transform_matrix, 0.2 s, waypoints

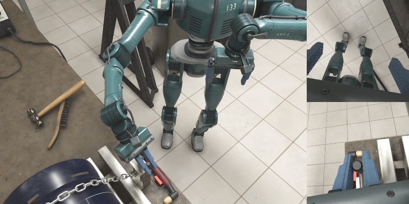R 707 -194 1107, 43 54 -72, 78 -63 0, 16. L 415 37 1219, 0 0 -100, 0 -100 0, 110. Camera 995 -160 1835, -60 -5 -80, -9 100 0
right matrix: 0.451 0.780 0.433 0.707 0.563 -0.626 0.540 -0.194 0.692 0.000 -0.721 1.107; gripper: 0.016
left matrix: 1.000 0.000 0.000 0.415 0.000 -1.000 0.000 0.037 0.000 0.000 -1.000 1.219; gripper: 0.110

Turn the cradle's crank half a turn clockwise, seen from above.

right matrix: 0.544 0.658 0.521 0.714 0.475 -0.753 0.455 -0.203 0.692 0.000 -0.722 1.107; gripper: 0.010
